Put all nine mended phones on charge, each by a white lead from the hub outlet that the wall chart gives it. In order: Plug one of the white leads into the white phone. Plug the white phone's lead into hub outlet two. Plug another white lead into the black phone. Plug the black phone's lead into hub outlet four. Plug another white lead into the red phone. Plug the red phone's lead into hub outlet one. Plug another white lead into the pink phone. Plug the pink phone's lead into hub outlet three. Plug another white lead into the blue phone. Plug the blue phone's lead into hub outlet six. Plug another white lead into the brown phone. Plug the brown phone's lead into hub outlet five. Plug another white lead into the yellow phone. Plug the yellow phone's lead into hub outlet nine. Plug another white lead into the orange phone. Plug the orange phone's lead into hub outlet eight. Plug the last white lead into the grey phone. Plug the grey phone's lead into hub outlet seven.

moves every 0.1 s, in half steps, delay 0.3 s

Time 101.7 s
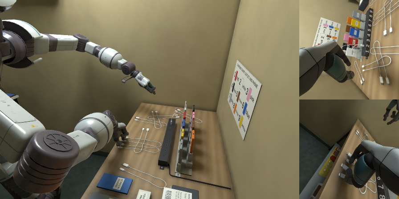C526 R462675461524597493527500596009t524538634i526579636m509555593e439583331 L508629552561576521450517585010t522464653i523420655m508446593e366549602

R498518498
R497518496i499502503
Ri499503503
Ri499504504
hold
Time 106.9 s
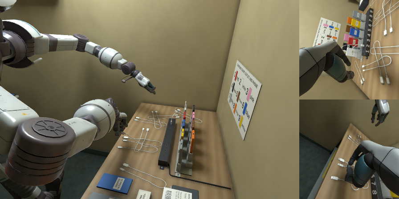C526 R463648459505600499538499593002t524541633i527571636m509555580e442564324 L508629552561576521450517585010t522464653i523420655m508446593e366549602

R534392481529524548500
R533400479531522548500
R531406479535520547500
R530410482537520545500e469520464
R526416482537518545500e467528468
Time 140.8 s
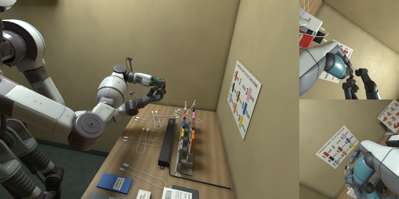C526 R519583490587526543545500410009t524537633i526579635m509554592e442601385 L521594494539414466410473465000t521453653i525430655m509444578e365651488

R450478418492494499500e476526421 L503528508541510492500
R453486412484486498500e453548412 L503536510551512493500
R457496411471478498500e447538388 L505540509556514494500
R462500408461468498500e465494354 L505536509555514492500e525470591
R468506408455462498500e460474336 L507534507555514492500e530466579
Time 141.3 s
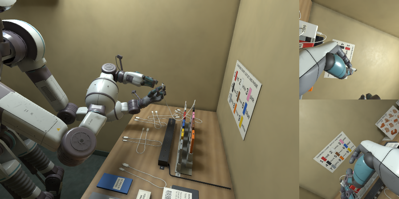C526 R507579471584529546550494413009t524537633i526579635m509554592e433611368 L521601494532428438407488466000t521453653i526430655m509444578e368649507

R470520407451458499500e437486341 L508540503558514494500e529462587
R469520410449458499500e418492352 L509532505558514494500
R467526412450458501500e409486360 L507534505558512496500
R467530412450458501500e408472366 L507532505558510496500
R467538410450458503500e409460372 L507532503558510496500t503486495
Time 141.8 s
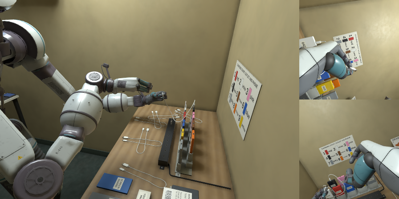C526 R497582447567550554574462444009t524537633i526580635m509554592e419609328 L523613494518468407403509478000t521453653i526430655m509444578e375639531

R467544412450458505500e411452386 L506532501558510496500
R470550416452458505500e426428392 L508530499558510498500
R472556419454458507500e442396393 L506526499556508498500
R472568421455460511500e454382406 L506528497556506498500
R475576425460462514500 L505518495558504496500
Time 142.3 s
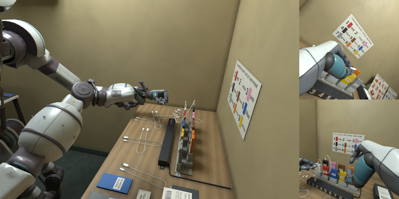C526 R487594423546576545586449498009t524537633i526580635m509554592e396597296 L524624494508519402402520496000t521453653i526431655m509444578e382625550

R476586431466462515500 L505516491558504498500
R481588438472464516500 L502516488558502498500
R485582450480470515500 L504512485558500498500
R491568463488476512500 L504512485558500498500
R495548477493484509500 L502512486558498496500
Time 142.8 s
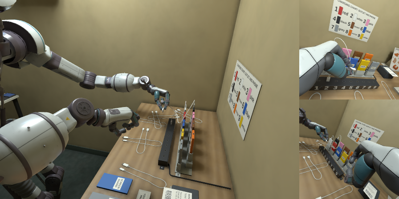C526 R479617404525593526583466545009t524537633i526580635m509554592e386573278 L525632492505566426403520511000t521453653i526431655m509444578e388609565

R498526488497492507500 L502514486558496496500
R497512494 L502516486558494494500
R500502498 L504516483558492494500
L503518481558492494500
L507524477557492492500
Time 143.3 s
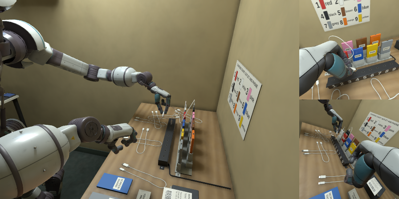C526 R477628398515596522578474557009t524537633i526580635m509554592e385569276 L526638490510595470403515518000t521453653i526431655m509444578e396599567

L510536472557490492500
L517546465555488492500
L525552460551488491500
L525554460543490490500
L523550466531492491500t504485496
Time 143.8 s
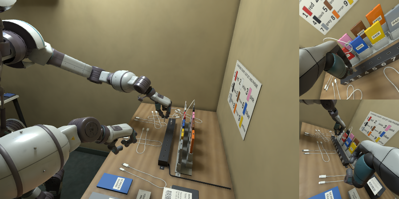C526 R477628398515596522578475557009t524537633i526580635m509554592e385569276 L529646487517596522402513516000t521453653i526431655m509444578e407602554

L519538477520496495500
L512524486e514502472
L505514493e508498487
hold
L500506500
